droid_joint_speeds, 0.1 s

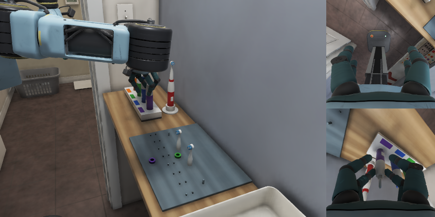R joints 79 62 -88 112 73 -78 -39, 478 -252 126, 21 -1 -98, -1 100 -1, 35, tips 19 -26 131, 19 26 131, -19 15 129, -19 -17 129. L joints 101 11 -79 115 -74 97 16, 280 -33 278, 0 0 -100, 0 -100 0, 112, tips 19 66 131, 19 -66 131, -19 -66 131, -19 66 131. Torso joints 768. Base. Camera -175 -763 494, 73 48 -48, 56 -83 2

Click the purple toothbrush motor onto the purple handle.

[0.00, -0.01, 0.01, 0.01, 0.00, -0.01, 0.01, 0.69, 0.000, 0.000, 0.000, 0.000, 0.000, 0.000, 0.000, 0.000, 0.000, 0.000, 0.000, 0.000, 0.00, 0.00, 0.00, -0.01, 0.00, 0.00, 0.00, 0.00, 0.000, 0.000, 0.000, 0.000, 0.000, 0.000, 0.000, 0.000, 0.000, 0.000, 0.000, 0.000, -0.002, 0.000, 0.000, 0.00]
